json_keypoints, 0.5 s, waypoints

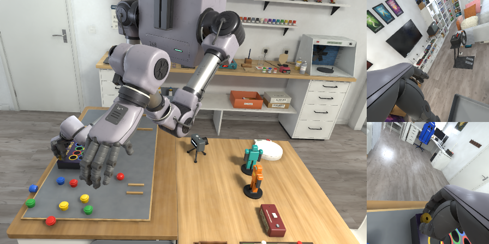R 370 -364 953, 0 0 -100, -1 -100 0, 18, tips 15 29 124, 22 62 125, 5 62 125, -12 43 56, -28 40 51. L 589 256 1362, 0 0 -100, -100 0 0, 96, tips 15 12 123, 26 -105 124, 5 -106 125, -16 -106 122, -40 -102 103. Base. Camera 882 625 1723, -73 -48 -48, -58 81 7
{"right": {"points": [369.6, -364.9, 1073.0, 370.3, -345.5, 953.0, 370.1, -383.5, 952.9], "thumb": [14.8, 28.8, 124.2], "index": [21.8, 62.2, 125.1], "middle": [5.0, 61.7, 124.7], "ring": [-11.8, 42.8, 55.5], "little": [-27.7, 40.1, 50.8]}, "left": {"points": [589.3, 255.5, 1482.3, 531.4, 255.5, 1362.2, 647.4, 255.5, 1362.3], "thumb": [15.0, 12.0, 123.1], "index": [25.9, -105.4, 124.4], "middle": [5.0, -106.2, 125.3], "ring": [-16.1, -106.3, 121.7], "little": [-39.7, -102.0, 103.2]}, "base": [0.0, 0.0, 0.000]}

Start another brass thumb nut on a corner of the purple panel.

{"right": {"points": [370.1, -365.0, 1071.7, 379.8, -358.7, 951.7, 360.0, -371.3, 951.7], "thumb": [16.0, 42.3, 120.1], "index": [21.4, 56.2, 123.0], "middle": [5.0, 55.6, 122.1], "ring": [-11.7, 42.9, 55.4], "little": [-27.5, 40.2, 50.8]}, "left": {"points": [589.4, 255.6, 1482.3, 531.4, 255.6, 1362.3, 647.4, 255.6, 1362.3]}}
